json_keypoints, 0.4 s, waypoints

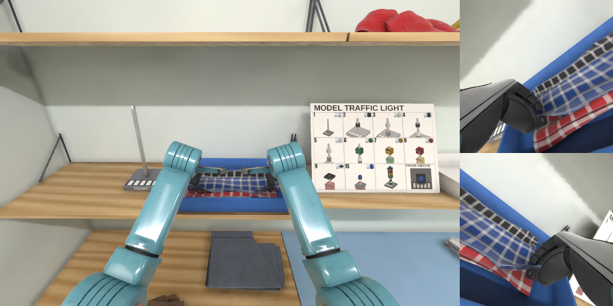R 660 -129 1203, 22 0 -98, 95 -22 21, 13, tips 15 33 125, 21 62 125, 4 61 125. L 661 110 1204, 22 0 -97, -95 -22 -22, 13, tips 15 -33 124, 21 -62 126, 4 -61 126. Base. Head 0 26. Camera 115 0 1579, 90 0 -43, 0 -100 0
{"right": {"points": [633.5, -128.5, 1319.7, 644.0, -125.0, 1199.1, 675.3, -132.1, 1206.1], "thumb": [14.9, 33.4, 124.6], "index": [21.2, 61.7, 125.3], "middle": [4.0, 60.7, 125.3]}, "left": {"points": [634.0, 109.7, 1320.6, 644.9, 106.5, 1200.0, 676.5, 113.7, 1207.2], "thumb": [15.2, -33.3, 124.2], "index": [21.1, -62.3, 125.6], "middle": [4.1, -60.8, 125.5]}, "base": [0.0, 0.0, 0.000], "head": [0.001, 0.449]}

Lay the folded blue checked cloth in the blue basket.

{"right": {"points": [634.8, -133.9, 1322.0, 633.0, -128.6, 1199.7, 679.4, -139.1, 1208.1], "thumb": [14.8, 23.7, 124.5], "index": [21.3, 70.0, 125.4], "middle": [3.9, 70.1, 125.3]}, "left": {"points": [635.4, 115.0, 1323.3, 633.9, 110.0, 1201.0, 680.7, 120.6, 1209.7], "thumb": [15.1, -23.6, 124.1], "index": [21.2, -69.4, 125.5], "middle": [4.0, -70.4, 125.5]}}
